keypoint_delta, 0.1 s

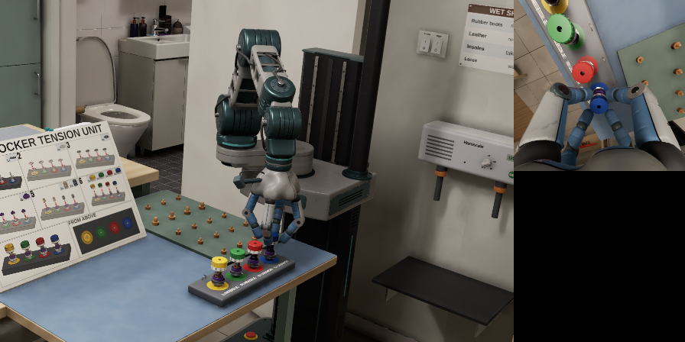R 88 635 1518, 0 100 0, 26 0 96, 38, tips 0 -28 157, 28 0 158, 0 29 157, -28 0 158. Base. Camera 722, 3 31 95, 100 -9 0

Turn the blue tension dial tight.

R500500500510500503490500497t500500500i500500500m500500500r499500500 B500500500
